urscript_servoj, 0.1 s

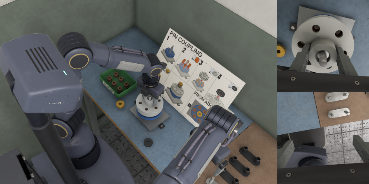R joints -10 -2 5 98 -19 89 17, 351 -230 276, 0 0 -100, 0 -100 0, 110. L joints -52 27 -43 107 -2 57 25, 410 138 118, 0 0 -100, 23 -97 0, 47. Torso joints 487. Base. Camera -32 -420 1133, 34 49 -80, 82 -57 0
servoj([-0.1767, -0.0276, 0.0906, 1.7113, -0.3344, 1.5553, 0.2890]) # right
rq_move(0) # right
servoj([-0.9047, 0.4650, -0.7586, 1.8710, -0.0343, 0.9891, 0.4439]) # left
rq_move(145) # left
set_torso([0.487])
set_base([0.000, 0.000, 0.0000])

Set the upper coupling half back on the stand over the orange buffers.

servoj([-0.1767, -0.0280, 0.0905, 1.7122, -0.3344, 1.5547, 0.2890]) # right
servoj([-0.9005, 0.4701, -0.7565, 1.8750, -0.0328, 0.9798, 0.4425]) # left
rq_move(177) # left
set_base([0.000, 0.000, -0.0003])
